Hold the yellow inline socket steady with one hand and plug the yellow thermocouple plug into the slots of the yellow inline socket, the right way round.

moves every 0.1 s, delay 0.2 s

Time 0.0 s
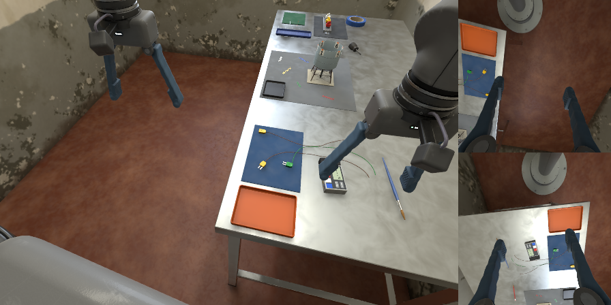C550 R561588306500600500402500518124e633537265 L457579350500600500401500517124e387507306

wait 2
L497500501500499500500
L494499503501496499500
L489499506501493499500
L484499508501491498500e490503491
L479500510501488498500e488504488
L474500511501485497500e484506486
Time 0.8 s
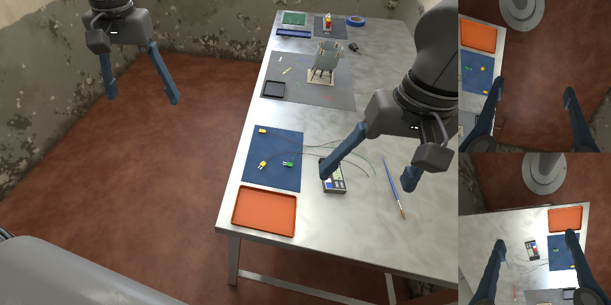C550 R561588306500600500402500518124e633537265 L454579352501600501401501510124e384508304

L470501512501482497500e482510484
L466503513501480496500e480513483
L464505513501479496500e478516482
L462508512501477495500e478520481
L462512511500476494500e477524481
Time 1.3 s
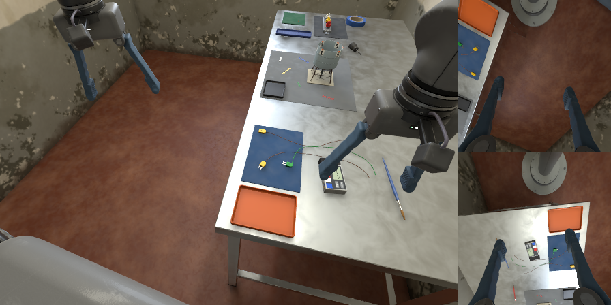C550 R561588306500600500402500518124e633537265 L442579357506600503401506486124e378511299

L462517510499475493500e478528482
L464522510497475492500e480532484
L468527509496475491500e482536487
L474532508495475491500e484540490
L481537507494476491500e488543494
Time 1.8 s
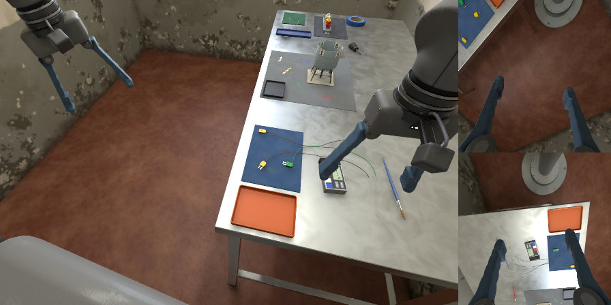C550 R561588306500600500402500518124e633537265 L424588362517598505417518447124e366526289

L489541507493477491500e492545498
L498544507492478491500e496546503
L508546508491480492500
L518546509491483492500e506545515
L526546509490485493500e511543520
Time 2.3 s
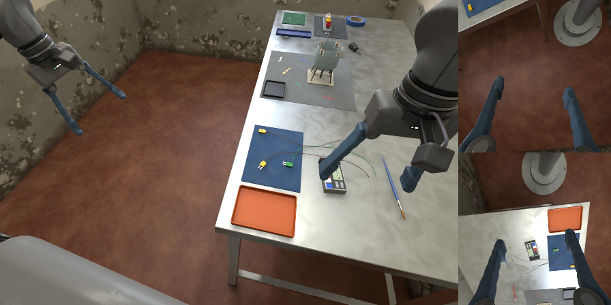C550 R561588306500600500402500518124e633537265 L420606365531595503444520419124e363547289

L534542510490487495500e516538525
L541539511490489497500e521534530
L547535512491491499500e525528533
L549531512492493500500e528522535
L551526513494495502500e530516536
